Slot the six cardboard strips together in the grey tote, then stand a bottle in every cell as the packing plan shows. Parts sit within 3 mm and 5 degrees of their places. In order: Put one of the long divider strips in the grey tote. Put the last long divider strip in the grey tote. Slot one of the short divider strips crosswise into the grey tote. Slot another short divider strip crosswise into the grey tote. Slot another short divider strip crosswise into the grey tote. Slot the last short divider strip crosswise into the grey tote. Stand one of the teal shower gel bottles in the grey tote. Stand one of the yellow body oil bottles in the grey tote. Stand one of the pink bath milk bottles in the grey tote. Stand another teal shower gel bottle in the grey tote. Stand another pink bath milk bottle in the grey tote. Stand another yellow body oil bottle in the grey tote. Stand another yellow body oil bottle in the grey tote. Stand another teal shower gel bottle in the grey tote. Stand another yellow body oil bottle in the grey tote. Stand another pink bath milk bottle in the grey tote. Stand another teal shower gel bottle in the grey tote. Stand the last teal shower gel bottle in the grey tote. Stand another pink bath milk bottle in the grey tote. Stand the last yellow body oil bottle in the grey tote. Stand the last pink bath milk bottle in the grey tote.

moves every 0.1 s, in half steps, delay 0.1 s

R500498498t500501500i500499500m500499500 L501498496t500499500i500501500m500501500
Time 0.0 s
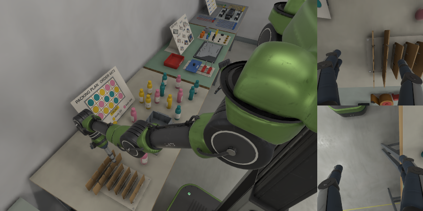C545 R629724502500600500417500556126t500425646i512574647m488574647e607660425 L435724379500600500583500444126t500575645i512426647m488426647e487637344

R497496506506504499500t500509500i500491500m500491500 L489488507503500505500t500491500i500509500m500509500
R494492517514510498500t500512500i500488500m500488500 L469472520507500509500t500488500i500512500m500512500
R489486533523516497500t500511499i500489499m500489499 L444450537510500516500t500489500i500511500m500511500
R484480542529522498500t500510499i500490499m500490499 L425434548513500520500t500489500i500511500m500511500
R481474548533528499500t500511500i500489500m500489500 L414432538515494524500t500489500i500511500m500511500
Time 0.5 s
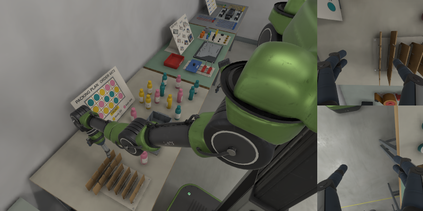C545 R628723505501600509421496561105t500438646i512560647m488560647e607660425 L429718384494600503583507444106t500562646i512439647m488439647e486635345

R479472548536530499500t500512500i500488500m500488500 L409440517513484524500t500489500i500511500m500511500
R480470544536532501500t500512500i500488500m500488500 L414458482509472523500t500489500i500511500m500511500
R480468542534532501500t500512500i500488500m500488500 L422474451503462519500t500489500i500511500m500511500
R483464538532534502500t500512500i500488500m500488500 L431486428502456514500t500489500i500511500m500511500
R481464536532534502500t500512500i500488500m500488500 L437490418500454512500t500489500i500512500m500512500
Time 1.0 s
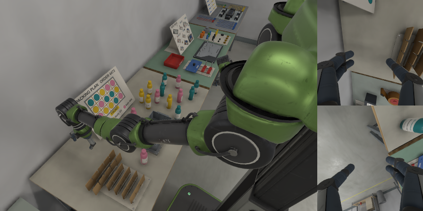C545 R623717517507594533437479575069t500456645i512542647m488542647e605660425 L410709384477597507588524459071t500545646i512456647m488456647e480630344

R481462534532534504500t500512500i500488500m500488500 L441490415500454512500t500489500i500512500m500512500
R481462532532534504500t500512500i500488500m500488500 L445492416498454512500t500488500i500512500m500512500
R484462530531534506500t500505499i500496499m500496499 L448490414498452512500t500488500i500512500m500512500
R482460528529536508500t500514496i500489497m500489497 L450490414498452512500t500487500i500513500m500513500
R482460526529536508500t500504499i500497499m500497499 L452488410500452512500t500495499i500504499m500504499
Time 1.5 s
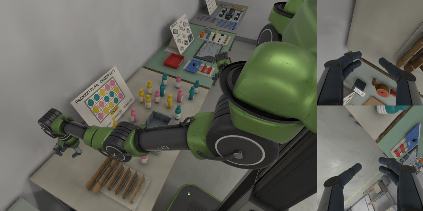C545 R619708525515585551459459581038t500472645i512527646m488527646e604661424 L396707366468595497594532492036t500527646i512474647m488474647e476630336

R483458522529536510500t500512497i500491498m500491498 L456490409501454510500t500486495i500511497m500511497
R483460520529536510500t500496502i500503502m500503502 L461490408501454510500t500496499i500503499m500503499
R484460516527536512500i500503502m500503502 L463490408501454510500t500488496i500510497m500510497
R484460514525536512500 L466488408501452510500t500502502i500500501m500500501
R484460510524538514500 L469488407501452510500t500496499i500504499m500504499
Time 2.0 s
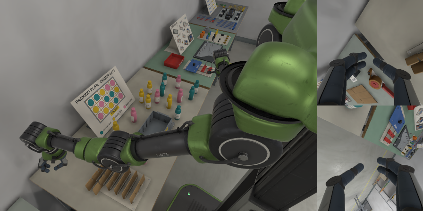C545 R615700530525574562485440578032t500476645i512525646m488525646e603661424 L387705346464592485589539525011t500513643i512485645m488485644e473631327

R483460508524538514500 L475488408501452508500t500504502i500497502m500497502
R481462505524538516500 L477490406501452508500t500504502
R482462501522538515500 L481490406501454506500
R482464499520538517500 L483490407501454506500
R482464497520538519500 L487488405501454506500
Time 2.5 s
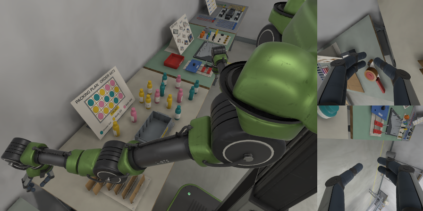C545 R612691531537567565513427567033t500474645i512525647m488525647e602661423 L381703326466590473572543554017t500518645i512483646m488483646e472631318

R480466495519538521500 L491488406503452508500
R481468491517538521500 L495488406503452507500
R478470487515538522500 L499490409503452507500
R478470485515538522500 L499490409503452507500
R476472482513538524500 L502492411503452507500
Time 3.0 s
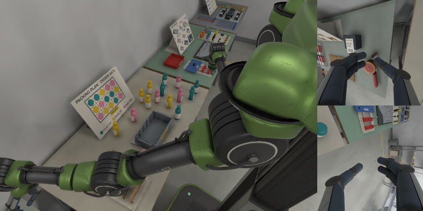C545 R607684530545565562542424549034t500474645i512525647m488525647e601661423 L379701306474589463546545577018t500518646i512483646m488483646e471632310

R474474482513538524500 L504492412505452505500
R473476480511536524500 L506490412505454505500
R471478478509536525500 L508488412505454505500
R469478473506536527500 L512490415505454505500
R468480471506538527500 L516490415505452505500
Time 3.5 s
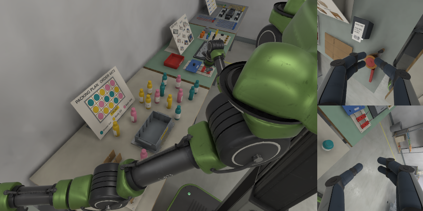C545 R601679526550568554566430527034t500474645i512525647m488525647e600661422 L380699286485590459514543589018t500518646i512483646m488483646e472632301

R466480471504538529500 L516490417507452505500
R464482469504536529500 L518490418507452505500
R462482468502536531500 L519490420507454505500
R458484466500536530500 L521490422507454505500
R457482464498536530500 L523490424509454505500
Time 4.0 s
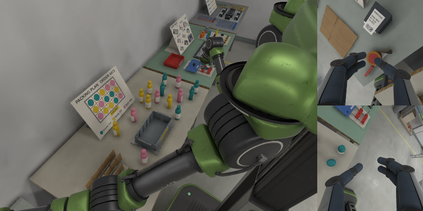C545 R592675519547577542584446504034t500474645i512525647m488525647e599661421 L383697269496592461480538591018t500518646i512483646m488483646e473633293

R455482463496534532500 L523490424509452505500
R453482461496534532500 L524490427510452503500
R451484459493532533500 L526490429509454505500
R450482457491532533500 L528488429511454506500
R448480456489532533500 L528490429511454506500
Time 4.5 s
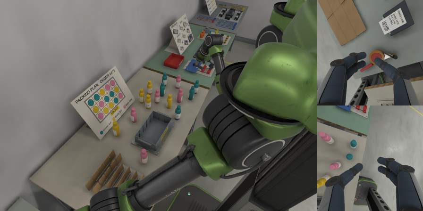C545 R581672510537589528593467483034t500474645i512525647m488525647e598661420 L388696253506595468449530580018t500518646i512483646m488483646e476633284

R446478454489532533500 L528488431511454506500
R446478454487532533500 L529488435511454506500
R444478452485530532500 L529488435513454506500
R442474451483528534500 L531488436513454506500
R443472449483528534500 L531488436513454506500
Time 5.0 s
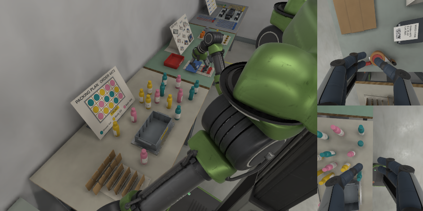C545 R568667499519597513592487463034t500474645i512525647m488525647e597662420 L394694238511597480423521560018t500518646i512483646m488483646e479634277

R448472452484524530500 L531486438513456508500
R458478458484520526500 L531486440515456508500
R472484472487514518500 L530486446513460508500
R486492486 L527488455511466506500
L519490468508476503500
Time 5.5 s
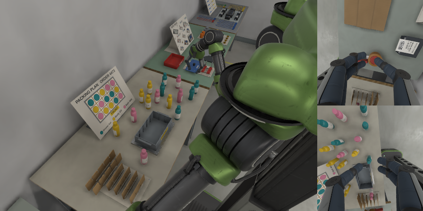C545 R558662490501600501586500449034t500474645i512525647m488525647e596662419 L400692226510599494406511533018t500518646i512483646m488483646e484634269

hold
hold
hold
L504498501500500502500
hold
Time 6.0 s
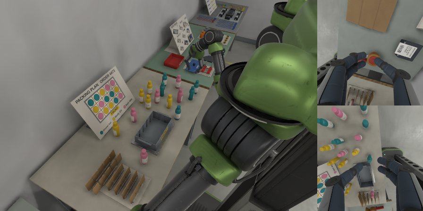C545 R557662490500600500586500449034t500474645i512525647m488525647e596662419 L401691223509600498404510526018t500518646i512483646m488483646e485634267

R508498501 L504498501
hold
hold
R504500501
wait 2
B500499500
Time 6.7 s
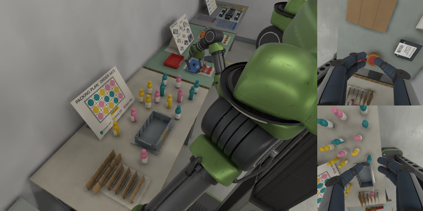C545 R557662490500600500586500449034t500474645i512525647m488525647e596662419 L401691223509600498404509526018t500518646i512483646m488483646e485634267

B501495498
B503486496
B506476493
B508466491
B510458488
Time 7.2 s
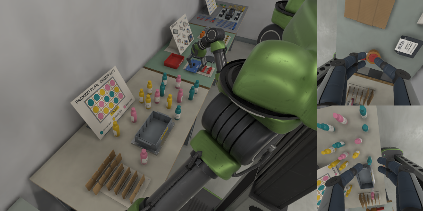C545 R562661495500600500585500448034t500474645i512525647m488525647e599662424 L402692231509600498404509527018t500518646i512483646m488483646e487634274

B511450486
B513444484
B514438482
B515434481
B515431480
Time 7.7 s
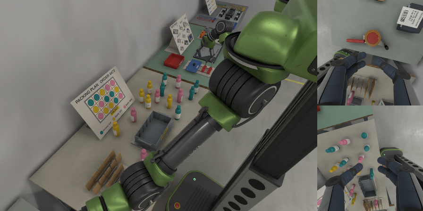C545 R581662524500600500582500443034t500474645i512525647m488525647e613662448 L407691269508600497406509533018t500518646i512483646m488483646e493634304

B516429480
B516429479
B515430480
B515433481
B514437482
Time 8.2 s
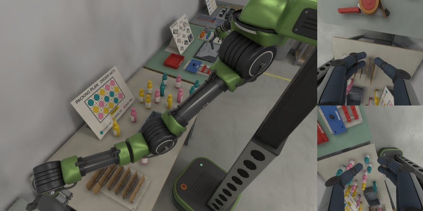C545 R609662559500600500578500437034t500474645i512525647m488525647e635662480 L417691317508600496409509539018t500518646i512483646m488483646e505634345

B513442483
B511449485
B510456488
B509465490
B507474492
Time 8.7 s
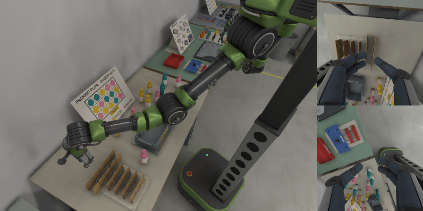C545 R632662584500600500574500433034t500474645i512525647m488525647e654662505 L426690352508600496411509544018t500518646i512483646m488483646e516634377

B504484495
B501493498
hold
hold
hold
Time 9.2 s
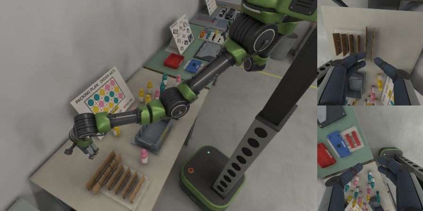C545 R636662588500600500573500432034t500474645i512525647m488525647e660662511 L428691359508600496411509545018t500518646i512483646m488483646e520634386

hold
hold
hold
hold
hold
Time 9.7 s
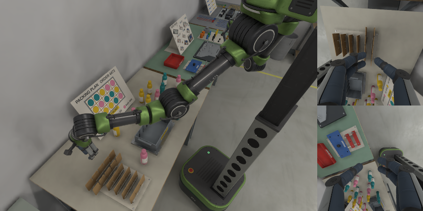C545 R636662589500600500573500432034t500474645i512525647m488525647e660662511 L428691360508600496411509545018t500518646i512483646m488483646e520634386

R503498496
hold
hold
hold
R504504501 L504500501
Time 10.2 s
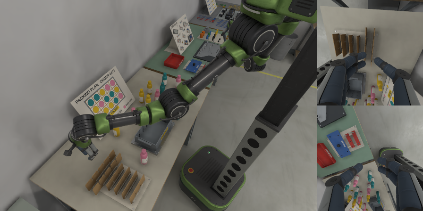C545 R636662588500600500573500432034t500474645i512525647m488525647e660662511 L428691359508600496411509545018t500518646i512483646m488483646e520634385

R504514501e500514500 L504510501e498512500
R504528499e500530502 L504528499e498528500
R502546498e500546500 L502544498e500544500
R502558500e501552496 L502558500e500550500
R502562500e501554494 L502558500e500550500
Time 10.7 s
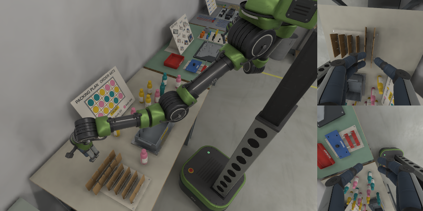C545 R636667588500600500573500432034t500474645i512525647m488525647e660666511 L428697359508600496411509545018t500518646i512483646m488483646e520638385

R504558501e500552498 L504554501e500552500
R504554501e500552498 L504552501e500552500
R504552501e500552500 L504550501e500552500
R504550501e500552502 L504548501e498550500
R504550501e500552502 L502548500e498550500
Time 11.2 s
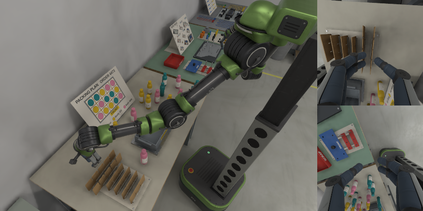C545 R636680588500600500573500432034t500474645i512525647m488525647e660677510 L428709359508600496411509545018t500518646i512483646m488483646e520649385

R502550500e500552502 L502548500e498550500
R502550498e500552502 L502548500e498552500
R502546498e499552504 L504544501e500552500
R504536499e499548510 L504534501e500550500
R504520501
